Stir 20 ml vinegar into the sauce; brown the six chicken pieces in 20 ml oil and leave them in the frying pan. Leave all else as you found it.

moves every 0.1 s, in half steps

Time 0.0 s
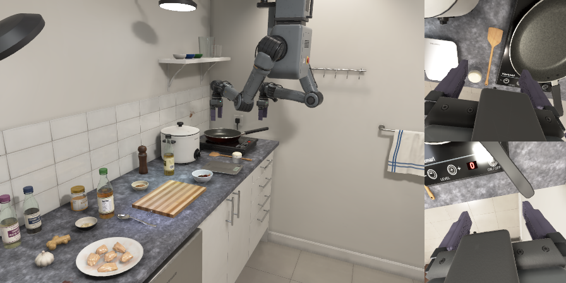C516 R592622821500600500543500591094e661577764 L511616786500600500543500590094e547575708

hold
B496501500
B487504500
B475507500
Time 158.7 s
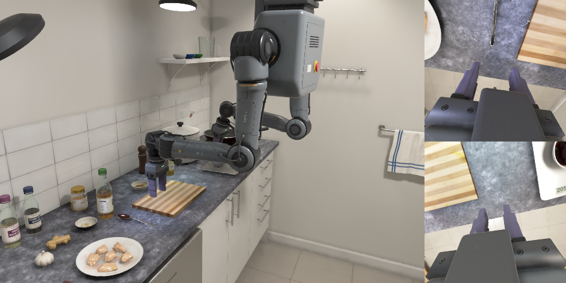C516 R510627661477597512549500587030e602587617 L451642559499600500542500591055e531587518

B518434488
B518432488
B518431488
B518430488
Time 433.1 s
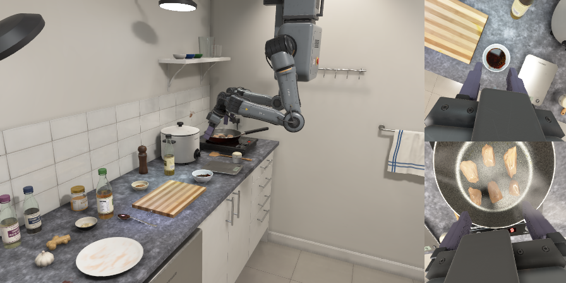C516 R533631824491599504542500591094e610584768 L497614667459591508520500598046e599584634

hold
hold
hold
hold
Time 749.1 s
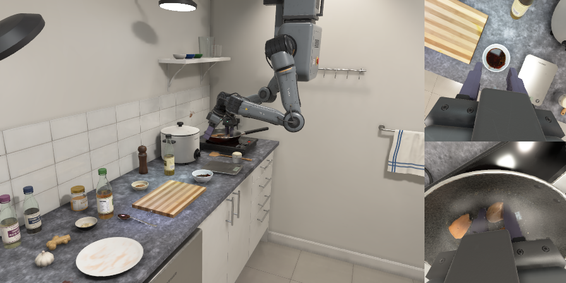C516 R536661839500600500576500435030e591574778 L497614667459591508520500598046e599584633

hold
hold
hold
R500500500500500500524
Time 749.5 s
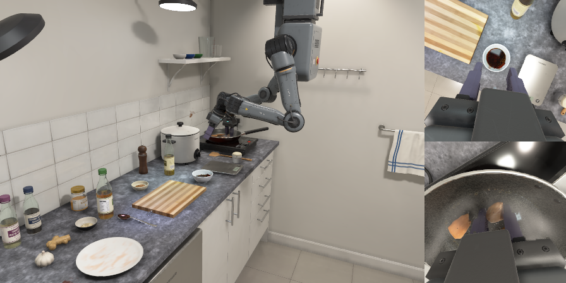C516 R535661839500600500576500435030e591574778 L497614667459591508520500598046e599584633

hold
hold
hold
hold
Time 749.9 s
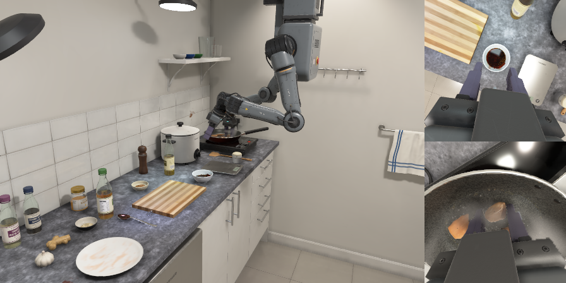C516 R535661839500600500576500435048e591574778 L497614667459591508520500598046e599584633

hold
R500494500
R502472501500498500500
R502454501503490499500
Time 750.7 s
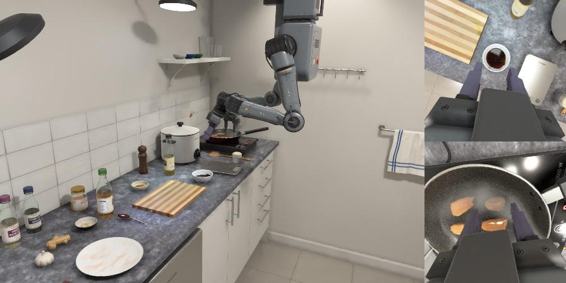C516 R537649839497600508596505473054e602580775 L497614667459591508520500598046e599584634

R506482497517414503500
R509484496517414503500
R508484498517416503500
R506484497517416503500
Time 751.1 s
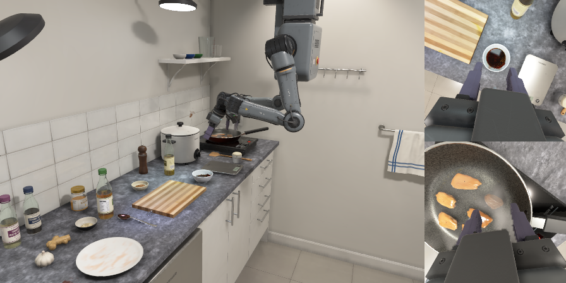C516 R539645839487598516592506538054e614584770 L497614667459591508520500598046e599584634

R506484494516418504500
R506484494514424503500
R505488496512440502500
R501492498508460502500
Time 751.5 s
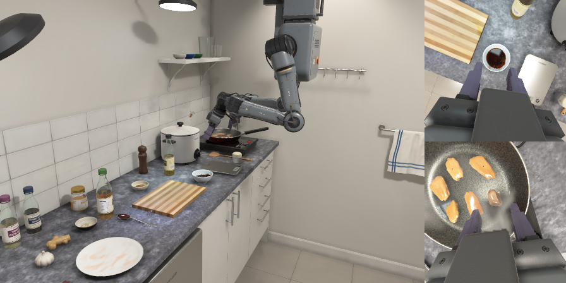C516 R540642838475595517557500582054e619586766 L497614667459591508520500598046e599584634

R502498497503482502500
hold
R500500500500500500500
hold
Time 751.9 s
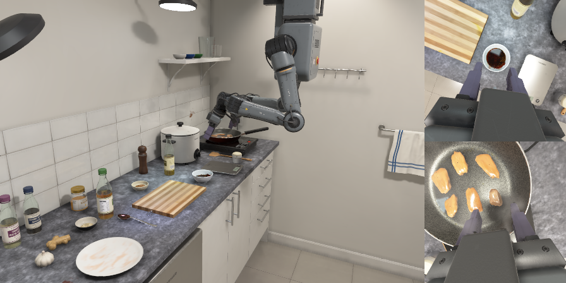C516 R540642837473595516550499587054e619586765 L497614667459591508520500598046e599584633

hold
R500502500500500500485
R496510502506500510500
R491520504513500521500e533506486
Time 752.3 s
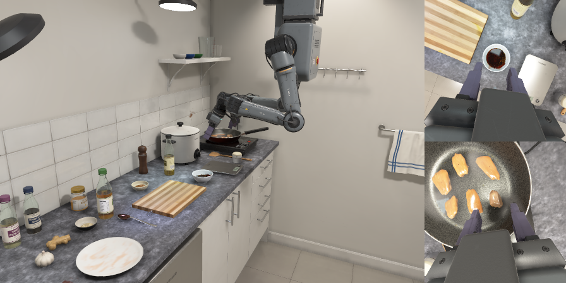C516 R539642838470594518550499587054e620586764 L497614667459591508520500598046e599584633

R489536503519500531500
R487544507522500535500
R489546507516502525500
R490544506507500511500
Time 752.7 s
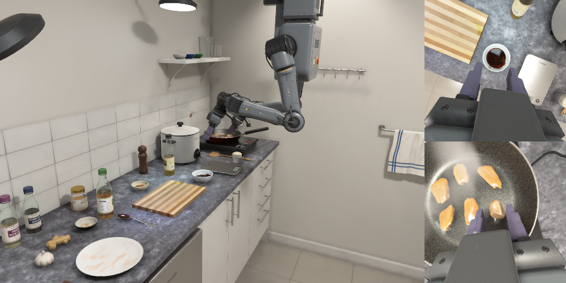C516 R537651839452582530550499586039e627587761 L497614666459591508520500598046e599584634

R489538507502500504500
R493534505
R496520502
hold
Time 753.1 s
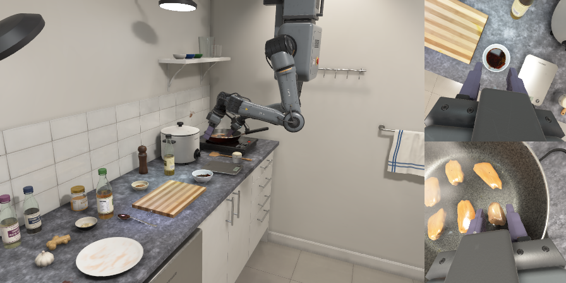C516 R535658840450581530550498586039e625587764 L497614667459591508520500598046e599584634

R500500500
hold
hold
hold
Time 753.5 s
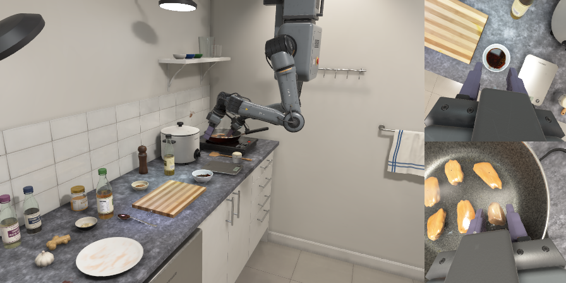C516 R535658840450581531550498586039e625587764 L497614667459591508520500598046e599584634

hold
R500500500500500500497
R500500500500500500496
hold
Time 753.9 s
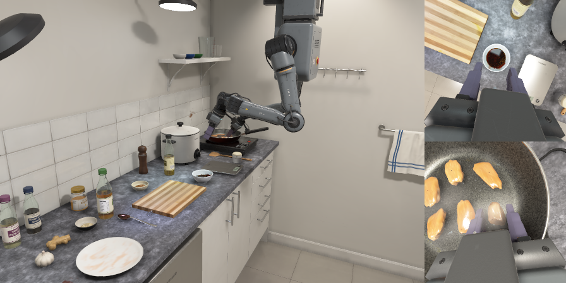C516 R535658840450581531550498586039e625587764 L497614667459591508520500598046e599584634

hold
R500500500500500500497
hold
R500500500500500500497
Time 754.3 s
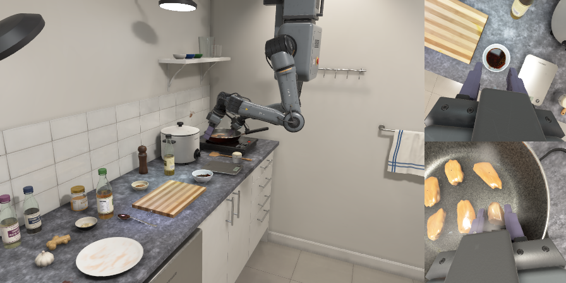C516 R535658840450581530550498586033e625587764 L497614667459591508520500598046e599584634

hold
R500500500500500500497
hold
R500500500500500500497
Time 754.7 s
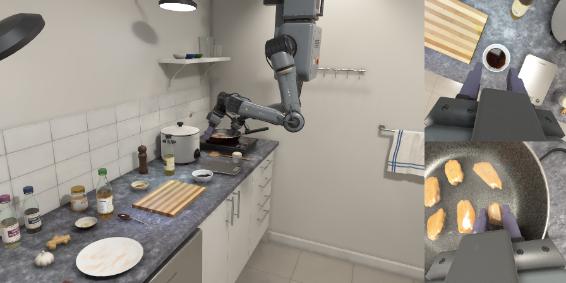C516 R535658840450581530550498586027e625587764 L497614667459591508520500598046e599584634

hold
R500500500500500500497
hold
hold
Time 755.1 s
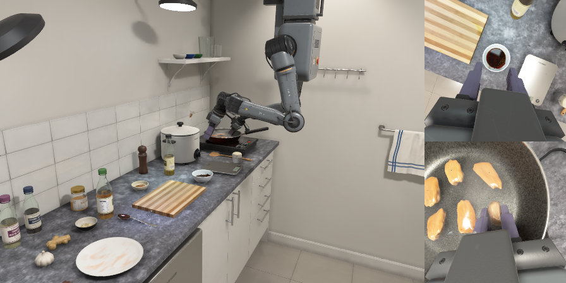C516 R535658840450581530550498586022e625587764 L497614667459591508520500598046e599584634

hold
R500500500500500500497
R500500500500500500496
hold
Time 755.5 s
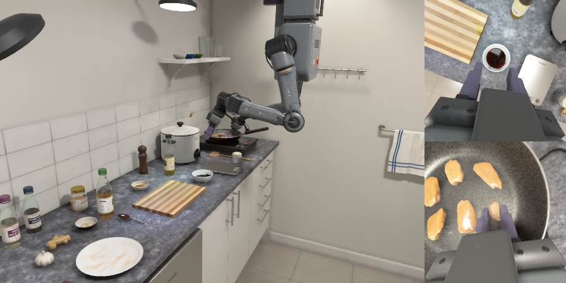C516 R535658840450581530550498586020e625587764 L497614667459591508520500598046e599584634

hold
hold
R500476500
R497456501505494498500
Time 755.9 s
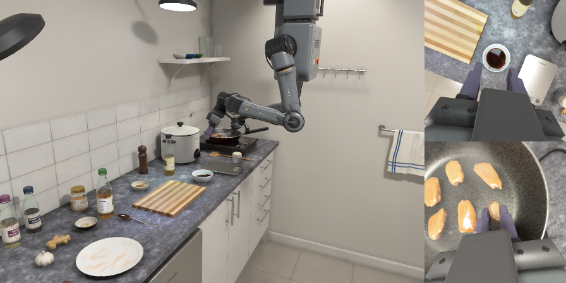C516 R535656840450581531550498586020e626587763 L497614667459591508520500598046e599584634

R495456504527468488500
R494464506550440477500
R493472508562426471500
R491480504564422467500
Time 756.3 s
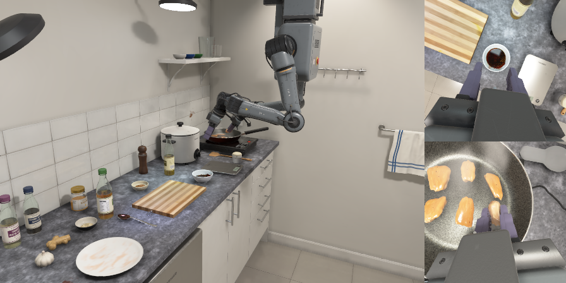C516 R534649841449578536520470593020e636585773 L497614667459591508520500598046e599584634

R491488504564424465500
R492494507567426462500e528470576
R492500507569428459500
R491502504568432458500
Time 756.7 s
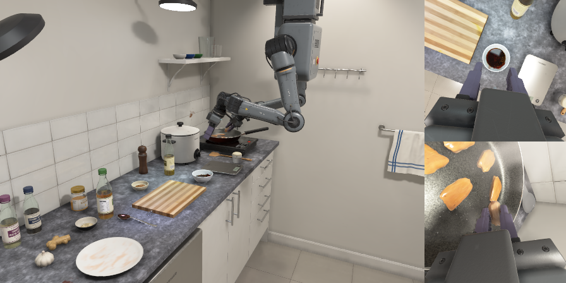C516 R532646842447572545457432560020e643579790 L497614667459591508520500598046e599584633

R493506508567434455500
R494512506569436452500
R493518505571438448500
R494522503570442445500
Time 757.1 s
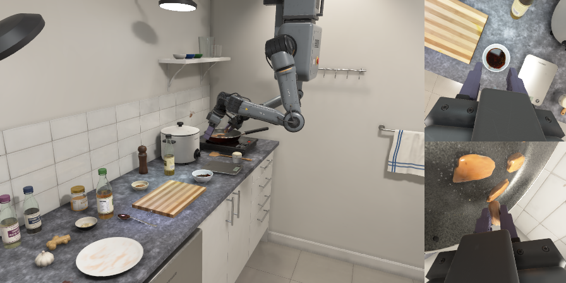C516 R531649843448564556417447483020e638572803 L497614667459591508520500598046e599584633

R495526502566446448500
R499530497559452453500
R507530488530470467500
R514528480497490480500
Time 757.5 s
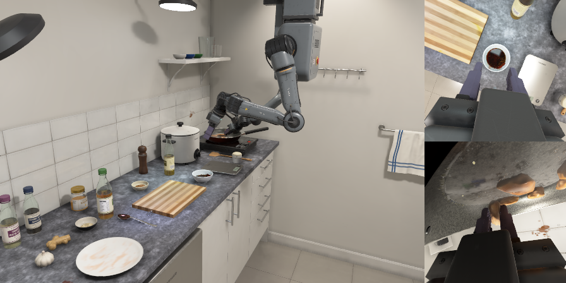C516 R530654843448557563419489443020e630571806 L497614667459591508520500598046e599584633

R520520477482498483500
R521510475479500484500
R513504482485500489500
hold
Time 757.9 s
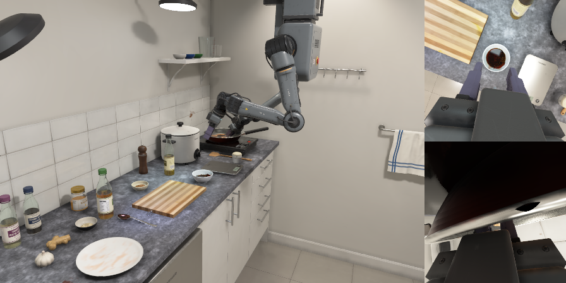C516 R534657839454570555419492442020e634569808 L497614667459591508520500598046e599584633

hold
hold
hold
hold
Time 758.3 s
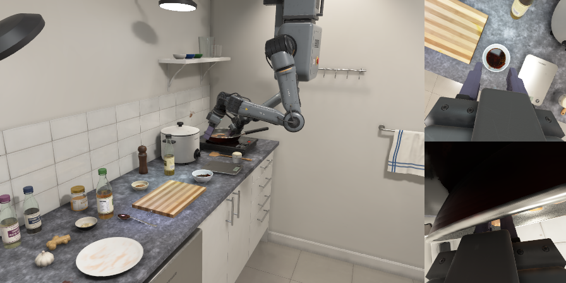C516 R534658838454570554419492442020e634569808 L497614667459591508520500598046e599584633

R500502500500502500500
R501500503504508500500
R499500506510518503500
R497500510514526508500
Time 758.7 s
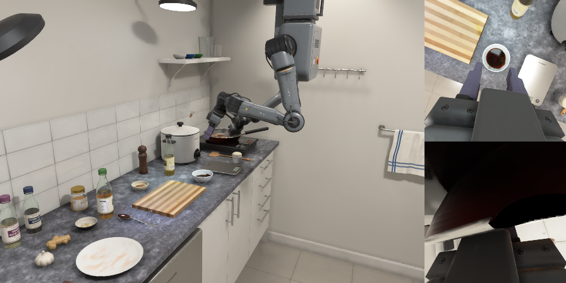C516 R534657839458568560415493448020e632570806 L497614667459591508520500598046e599584633

R497500510516528509500
R499500511517530507500
R500500509517532507500
R499498506514528508500
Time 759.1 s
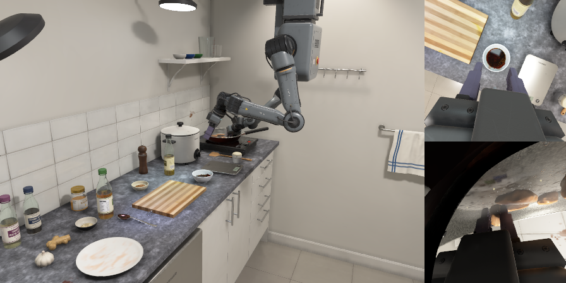C516 R534658841469557576406493467020e621575798 L497614667459591508520500598046e599584633

R499498506512522507500
hold
R500498500502504501500
R502500501
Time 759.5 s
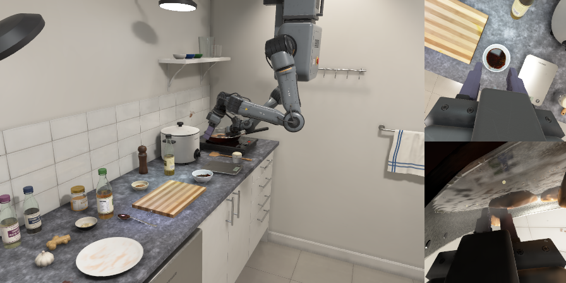C516 R534657842475552582403491477020e615577793 L497614667459591508520500598046e599584633

hold
hold
hold
R502500492498498499521
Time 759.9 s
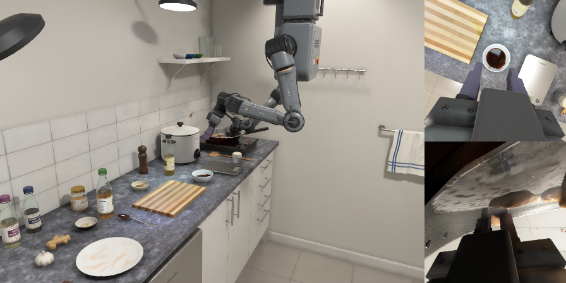C516 R533657842476552582403491477020e615577793 L497614667459591508520500598046e599584633

R502498488495498497500
R505500491
hold
R500500500
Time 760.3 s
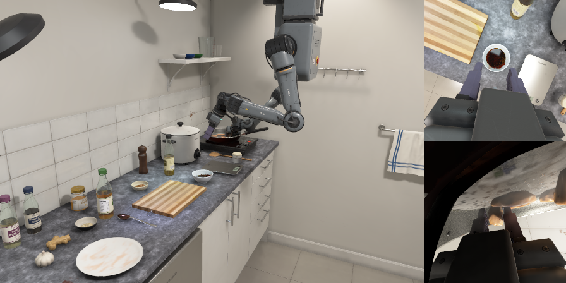C516 R534657840476554580403492476038e616576794 L497614667459591508520500598046e599584633

hold
hold
hold
hold
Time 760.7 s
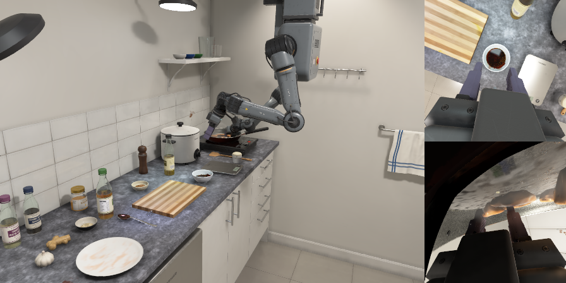C516 R534657840476554580403492476041e616576794 L497614667459591508520500598046e599584633

hold
hold
hold
hold
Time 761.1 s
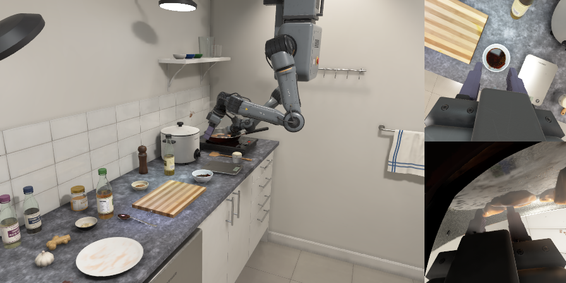C516 R534657840476554580403492476041e616576794 L497614667459591508520500598046e599584633

R500500500500500500505
hold
hold
hold
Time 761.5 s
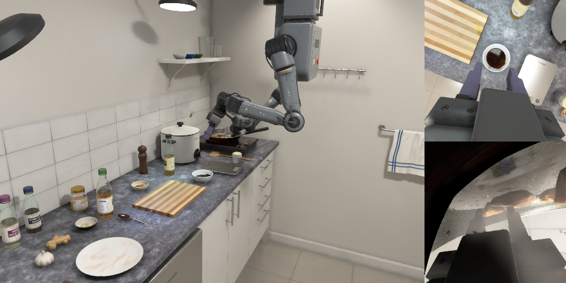C516 R534657840476554580403492476043e616576794 L497614667459591508520500598046e599584633

hold
hold
R499490497
R502468492
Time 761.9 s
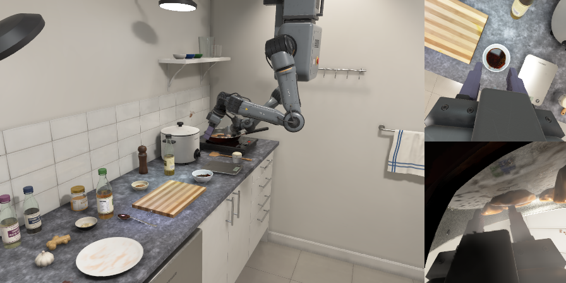C516 R534656840476554580403492476046e617576794 L497614667459591508520500598046e599584633

R505452487496504507500
R504448484487514523500e536498513
R502460485476526542500
R497482489466536561500
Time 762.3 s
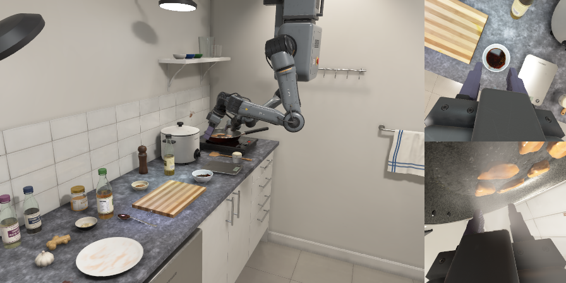C516 R535646837474558577404473488046e624576797 L497614667459591508520500598046e599584634

R495496493460542571500
R495502493458544575500
R495502493457546572500
R496502491451550566500
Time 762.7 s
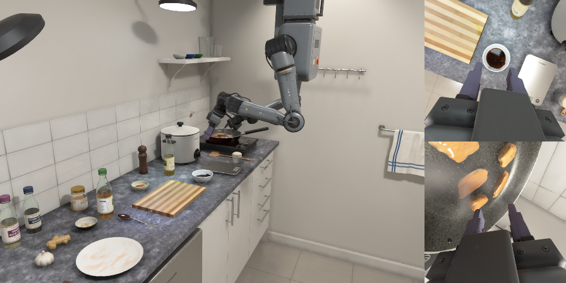C516 R534646835464565568436430533046e634581788 L497614667459591508520500598046e599584634

R496502491448554563500
R495502493447554562500
R498504492446556559500
R499502493446558555500
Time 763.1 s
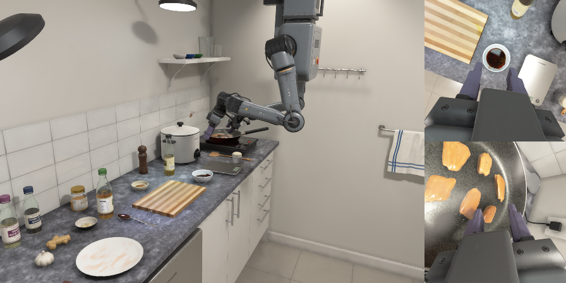C516 R533646833458572556493436577046e637585773 L497614667459591508520500598046e599584634

R497502494446558550500
R497502494449554542500
R498502495458544534500
R498500496470532524500
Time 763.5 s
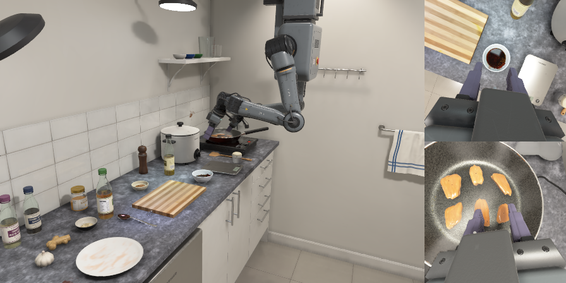C516 R532647832454576546539470587046e631587758 L497614667459591508520500598046e599584634

R499500497480520514500
hold
R500500500499502502500
R500500500500500500500
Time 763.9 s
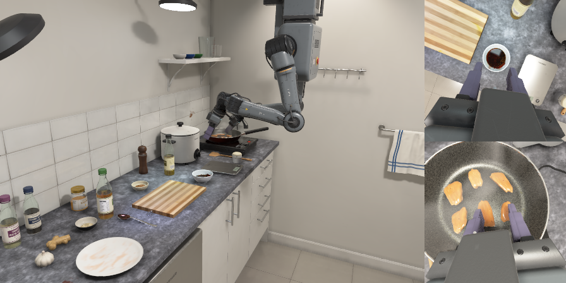C516 R532647831453577543552485584046e629587754 L497614667459591508520500598046e599584634

hold
hold
hold
R498488495492498491540
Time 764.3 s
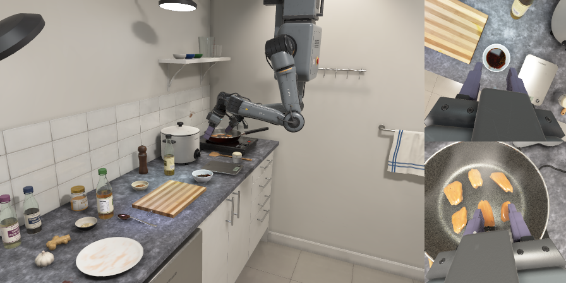C516 R532647831453577543552485584046e629587754 L497614667459591508520500598046e599584634

R500476491483498481540
R500464488475496475540
R503460483470496467540
R503456483468496463540
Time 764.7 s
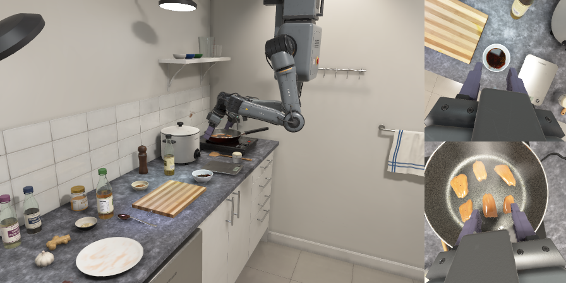C516 R532640828468591527547490588062e623587760 L497614666459591508520500598046e599584634

R503454483467494465532
R503460486471494470500
R504470489479496477500
R501482494487498486500
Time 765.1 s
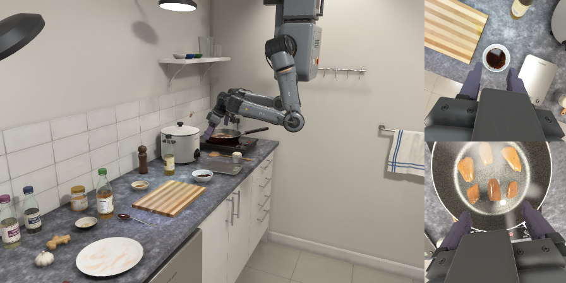C516 R533632826487599508543498590092e612584768 L497614667459591508520500598046e599584634

hold
hold
hold
hold
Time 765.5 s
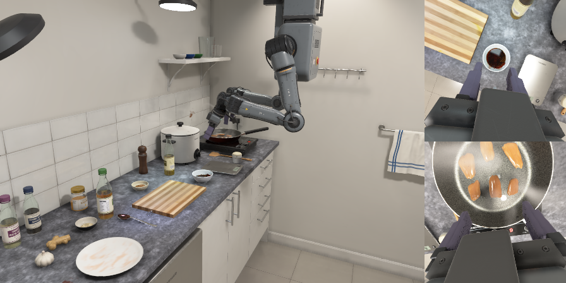C516 R533631825491599504542500591094e610584769 L497614667459591508520500598046e599584634

hold
hold
hold
hold
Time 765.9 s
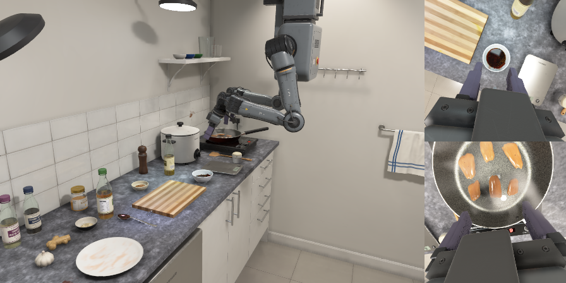C516 R533631825491599504542500591094e610584769 L497614667459591508520500598046e599584634

hold
hold
hold
hold
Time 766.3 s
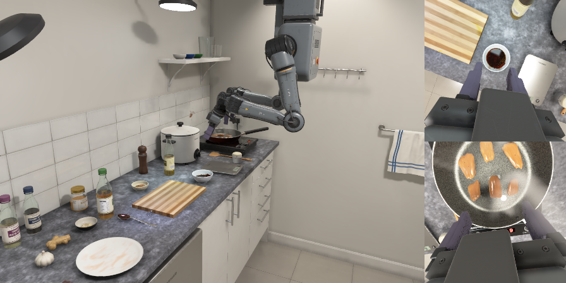C516 R533631825491599504542500591094e610584769 L497614667459591508520500598046e599584634

hold
hold
hold
hold
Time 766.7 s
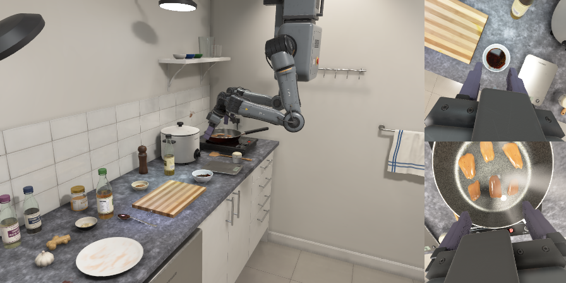C516 R533631825491599504542500591094e610584769 L497614667459591508520500598046e599584634

hold
hold
hold
hold
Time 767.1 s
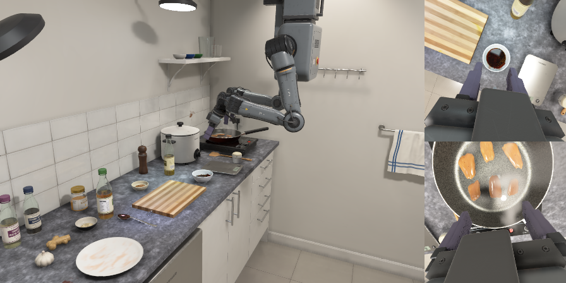C516 R533631825490599504542500591094e610584769 L497614667459591508520500598046e599584634

hold
hold
hold
hold
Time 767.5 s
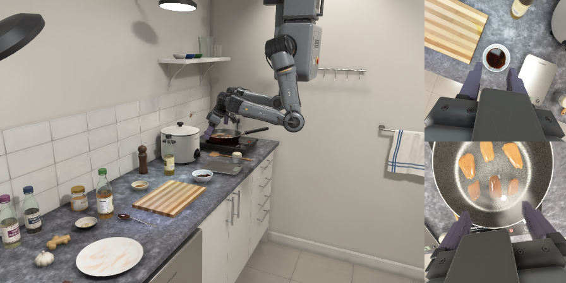C516 R533631825490599504542500591094e610584769 L497614667459591508520500598046e599584634

hold
hold
hold
hold
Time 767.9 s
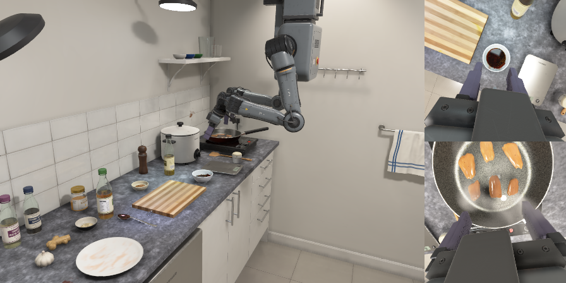C516 R533631825490599504542500591094e610584769 L497614667459591508520500598046e599584634

hold
hold
hold
hold
